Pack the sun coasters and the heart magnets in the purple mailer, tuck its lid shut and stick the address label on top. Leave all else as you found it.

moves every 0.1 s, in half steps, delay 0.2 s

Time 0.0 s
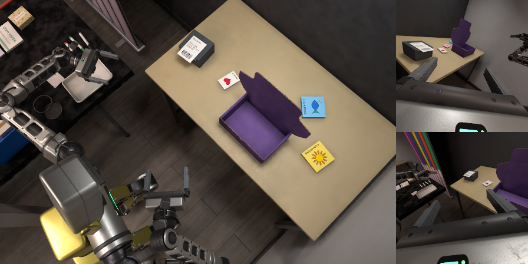C573 R463740292499529596600493503110e501778211 L402769398596507474475490404110e314745353

hold
B504500503
B514500510
B528500519
B541501527
L501502502 B551502534
B558502539
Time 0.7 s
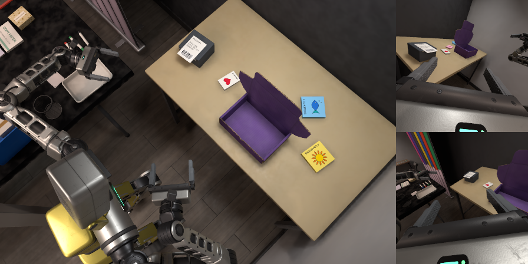C573 R469740299495529595600493507110e507778217 L404769403597507478479490403110e316745354

B561502541
R501500502 B560502540
B555502538
B548502533
B538501526
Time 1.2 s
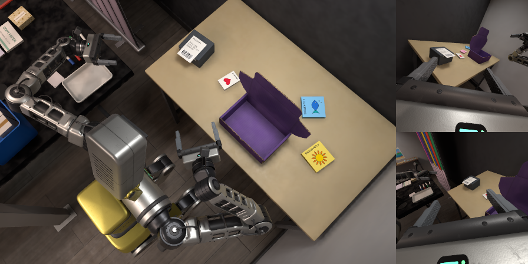C573 R487740329481530594597493522110e537778252 L408770422599507492493490401110e328745360

B525501517
R499500496 L501498498 B511500508
hold
L499498498
hold
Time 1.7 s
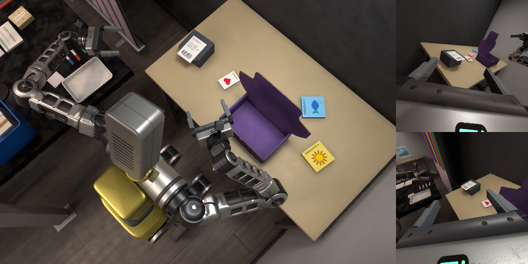C573 R494740344474530592596493529110e552778275 L408770431600507499500490401110e334745364

hold
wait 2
Le495516497
Le489534493
Le489538493
Le492534494
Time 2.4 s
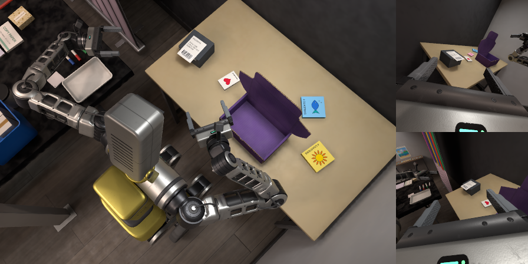C573 R494740343474529592596493529110e551779274 L408769430600507499500490400110e333748363

Le495532497
Le495534497
Le494538495
Le498528499
hold
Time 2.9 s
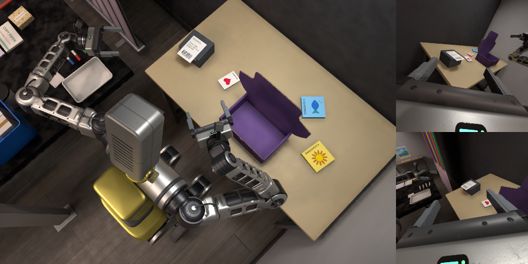C573 R494740343474530592596493529110e551779274 L408769430600507499500490401110e332756362

hold
hold
R540508494495514504500 L540496501498494509497
R579516487487526506500 L580492503497488518494
R597522481483532507500 L599490502498486521500
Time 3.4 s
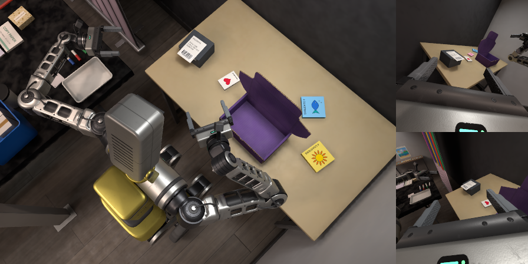C573 R495740343475530592596494528110e552779272 L409769430600508500501490401108e331758362

R593522483485532507500 L595494505498486521496
R592524479485532507500 L593498505496484522500
R593528474486532508500 L595500503496484522496
R589530469486532508500 L592502501496484522500
R584532468485532507500 L590506502496486522497e538480557
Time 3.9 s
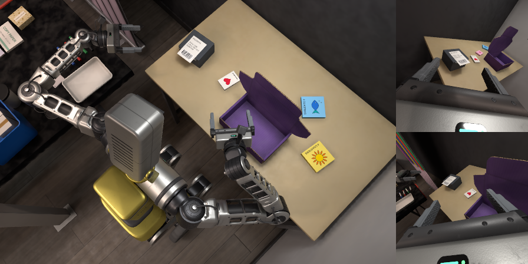C573 R518745339498541591600501502110e553779259 L432768431596526511514489402100e335753369

R576530469485528505500 L582508501498486520500e540490557
R566528470487524504500 L573508499499488519500e543510558
R560528470489524505500 L570510496499490517496e551546566
R553526474491522505500 L560512499498488515500e559600570
R547526475491518505500 L549512504498486513500e572632566
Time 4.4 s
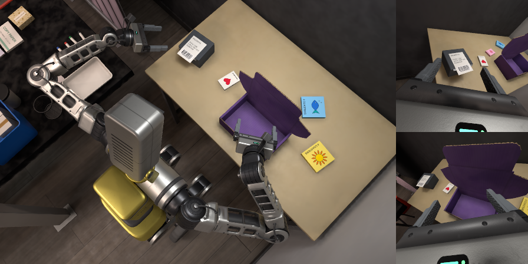C573 R540753330519553583596506474110e551780244 L455769431587544521528491404093e345750384

R544524474491518505500 L546508507498486513500e591614558
R553528467490522503500 L559514501499488517496
R564538456487526506500e485502457 L574522497498486521500
R572548447485530507500e480500456 L584526489497484524496
R573552443485532507500 L587528482498484521500
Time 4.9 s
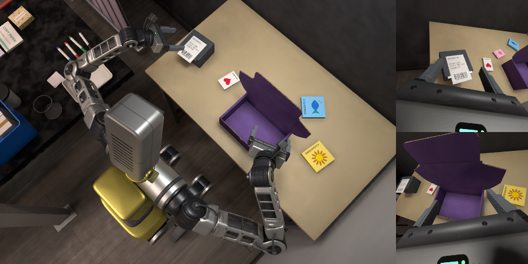C573 R553761323531560573589507456110e549780235 L471773431577556529540493408085e367777401

R570552441485532507500 L581532471499488517500
R565552439483532507500 L575534457498492513500
R563556439483532507500 L569532446498494509500
R566558441485532507500 L565530437
R568560463487528506500 L561528433
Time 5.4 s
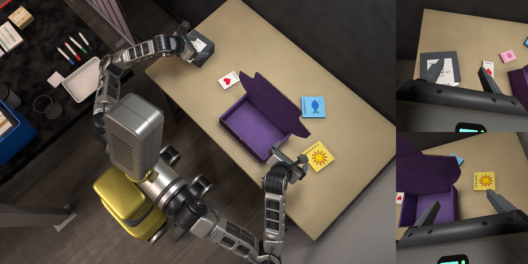C573 R574776306546573550570504429110e542778220 L495781423561570536552499414081e403782408

R572560497491520505500 L561528432
R576556529494510502500 L563530431
R572550551 L563530431
R552536549 L547522446
R523516529 L522510475
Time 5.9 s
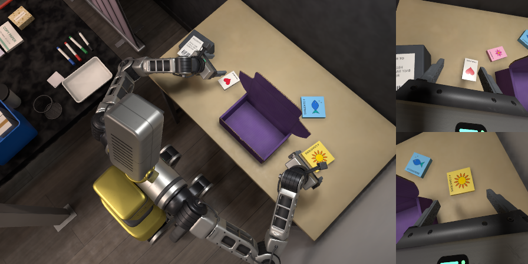C573 R592790302551579534556500417110e543782223 L510788407560571537552500415081e417786405

hold
hold
R500500500
R512512507 L506516505499500502500
R532534524 L518546511496500507500
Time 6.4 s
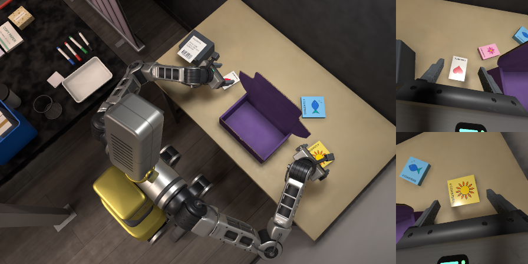C573 R599795309551579534556500417110e545786231 L517791400560571537552500415081e424787403

R544548535 L528566517493500512500
R543550533 L526566517493500512500
R537544526 L521554513494500508500
R527538521 L516546510495500506500
R519532515 L512538507
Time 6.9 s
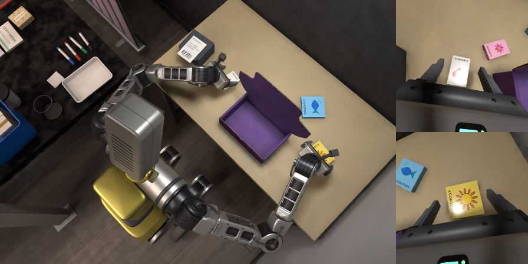C573 R607804314551579534556500417110e546790238 L521803403555577534552500415081e427789401

R513530509 L507530504
R505522503 L503520503
R500510500 L502510499
R500502500 L500502500
hold
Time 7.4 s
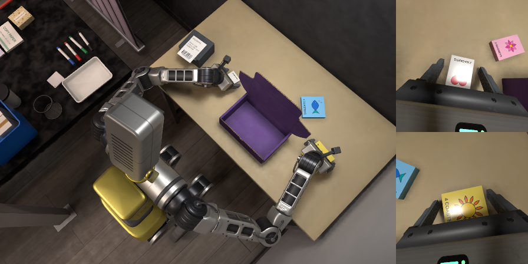C573 R612813318551579534556500417110e546793242 L524813405553579532552500415081e428792399

R500500500500500500476 L500500500501500502465
L500500500
L500500500500500500500
R500500500
R498484499 L499486498
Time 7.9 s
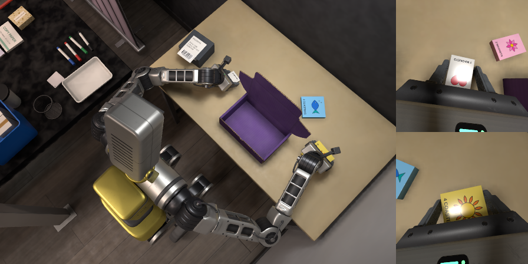C573 R612813318551579534556500417094e546793242 L524813405552579532552501415054e428792399

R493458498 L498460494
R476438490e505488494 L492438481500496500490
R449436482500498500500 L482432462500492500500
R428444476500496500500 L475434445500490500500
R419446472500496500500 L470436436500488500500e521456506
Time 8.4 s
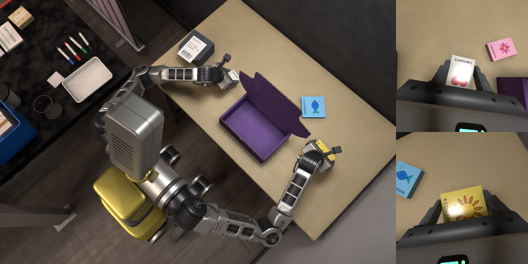C573 R609805317551579534556500417094e547791241 L524806403552579533553500415054e430789399

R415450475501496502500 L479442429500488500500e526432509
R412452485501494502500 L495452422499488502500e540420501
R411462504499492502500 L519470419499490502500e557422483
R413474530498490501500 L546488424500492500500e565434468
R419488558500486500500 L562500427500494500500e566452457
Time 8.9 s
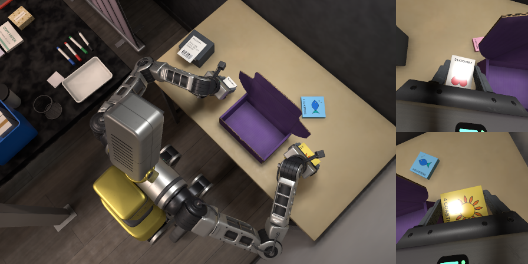C573 R588791311550578537559500419094e545786231 L519789385549579538562500421054e437776400

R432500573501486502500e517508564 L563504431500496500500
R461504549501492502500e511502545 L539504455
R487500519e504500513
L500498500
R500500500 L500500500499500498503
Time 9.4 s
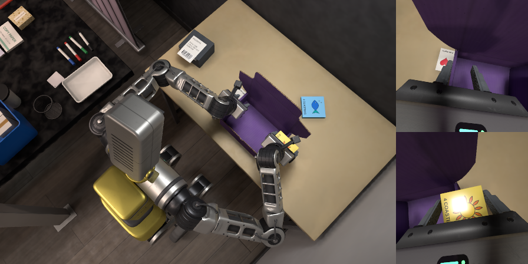C573 R569788323546579541566500425094e549787243 L532789367546579541566501425044e453765389

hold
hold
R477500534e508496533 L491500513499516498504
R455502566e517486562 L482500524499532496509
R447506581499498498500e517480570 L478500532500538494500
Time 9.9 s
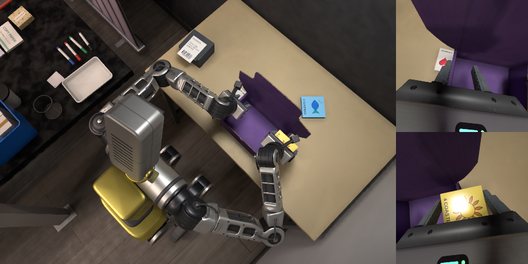C573 R569788324546579541567500426094e549787243 L532788367547578541566500425047e453765389

R455516572e509486564 L479498527500538494505
R474538552 L479498527498538494500
R490560530 L480500529498538494505
R502570514 L483504526500538494500
R506562507 L484502524500538494505
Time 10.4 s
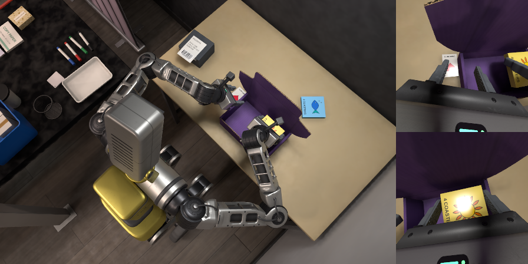C573 R558793341546579542567500426094e551785258 L526788374561576523538497407061e437769401

R507552504 L486504523499536496500
R505542503 L487506521499536496505
R503534503 L491508519498538494500
R502526501498500501510 L493508519500538494506
R502516501498500501508 L495512518500538494500
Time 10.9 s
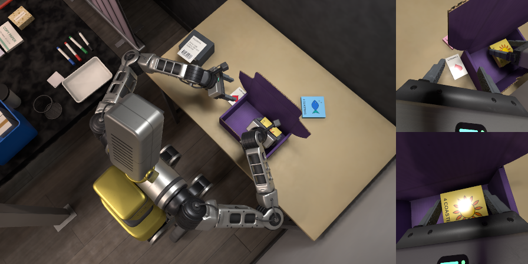C573 R559809344546579542567500426094e549792255 L522789380568573499503496400076e422773407

R500498500 L494514516500538494505
R494462495 L496514514500538494500
R491426492 L498514513501538496506
R489410491500498500500 L500514513501538496500
R491410490500496500492 L500518513498538494506
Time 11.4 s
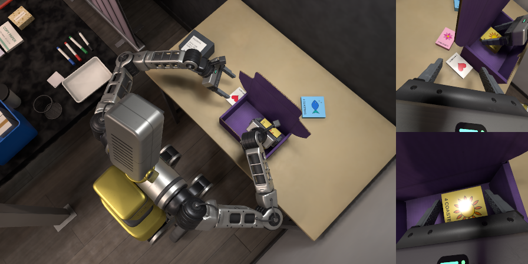C573 R559807343546579541567500426102e549790256 L521793385567569472465496407093e416778407

R498420486496486501500 L500516513498538494500
R507434483490474501493 L498516513500538494505
R513450481490468501500 L498516513500538494500
R514464483490470501500 L498516513501536496500
R510480491494480500500 L500508506501522496500
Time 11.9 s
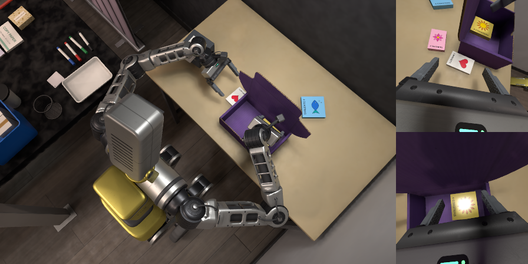C573 R558787340541580543575497434087e552782258 L520797389558565451437498423104e420781406

L501504502
R500500500
hold
L500500500
hold
